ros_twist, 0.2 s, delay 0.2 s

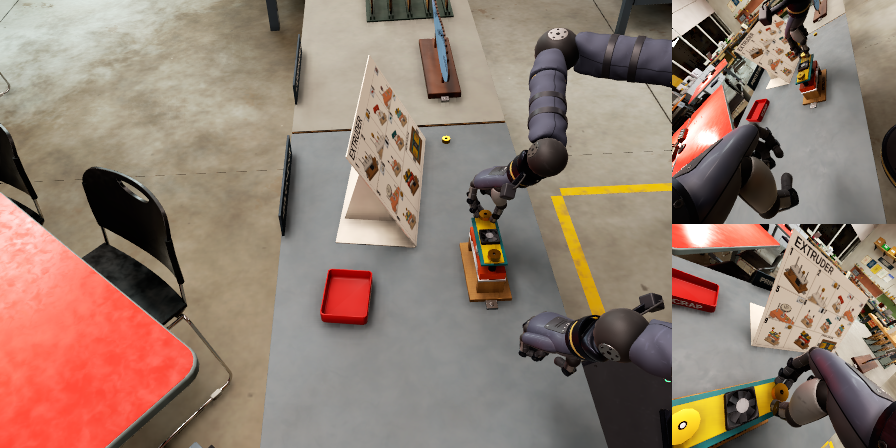R 491 -48 967, 0 0 -100, 88 -47 0, 20, tips 15 28 125, 24 62 126, 7 64 126, -10 40 66, -22 39 60. L 359 324 1002, 0 0 -100, -76 65 0, 13, tips 18 -27 106, 17 -67 107, 6 -44 74, -10 -40 66, -22 -39 60. Base. Camera 488 973 1923, 23 -68 -70, -96 -25 -7

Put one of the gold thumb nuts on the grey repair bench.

right_twist: {linear: {x: 0.001, y: -0.005, z: 0.003}, angular: {x: -0.01, y: 0.01, z: 1.88}}
right_gripper: {position: 0.003}
right_thumb: {thumb_x: 0.000, thumb_y: 0.000, thumb_z: 0.000}
right_index: {index_x: 0.000, index_y: 0.000, index_z: 0.000}
right_middle: {middle_x: 0.000, middle_y: 0.000, middle_z: 0.000}
right_ring: {ring_x: 0.000, ring_y: 0.000, ring_z: -0.012}
right_little: {little_x: 0.003, little_y: 0.005, little_z: -0.012}
left_twist: {linear: {x: 0.000, y: 0.000, z: 0.000}, angular: {x: 0.00, y: 0.00, z: 0.00}}
left_gripper: {position: 0.013}
left_thumb: {thumb_x: 0.000, thumb_y: 0.000, thumb_z: 0.000}
left_index: {index_x: 0.000, index_y: 0.000, index_z: 0.000}
left_middle: {middle_x: 0.000, middle_y: 0.000, middle_z: 0.000}
left_ring: {ring_x: 0.000, ring_y: 0.000, ring_z: 0.000}
left_little: {little_x: 0.000, little_y: 0.000, little_z: 0.000}
cmd_vel: {linear: {x: 0.000, y: 0.000}, angular: {z: 0.00}}
